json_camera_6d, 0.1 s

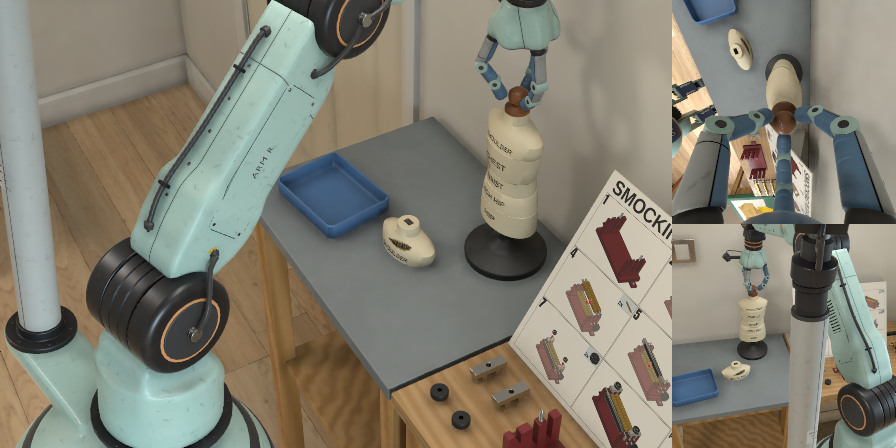R 254 -185 1540, 4 74 67, 99 6 -13, 30, tips 0 -23 146, 21 11 147, -19 11 147. Base. Camera 1206, -4 -75 -67
{"arm": {"position": [0.254, -0.185, 1.540], "rotation": [0.142, -0.664, 0.734, 0.989, 0.064, -0.133], "gripper": 0.030, "thumb": [0.000, -0.023, 0.146], "index": [0.021, 0.011, 0.147], "middle": [-0.019, 0.011, 0.147]}, "base": [0.000, 0.000, 0.000]}

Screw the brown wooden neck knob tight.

{"arm": {"position": [0.253, -0.196, 1.531], "rotation": [0.142, -0.664, 0.734, 0.989, 0.064, -0.133], "gripper": 0.053, "thumb": [0.000, -0.034, 0.146], "index": [0.031, 0.018, 0.146], "middle": [-0.031, 0.017, 0.146]}, "base": [0.000, 0.000, 0.000]}
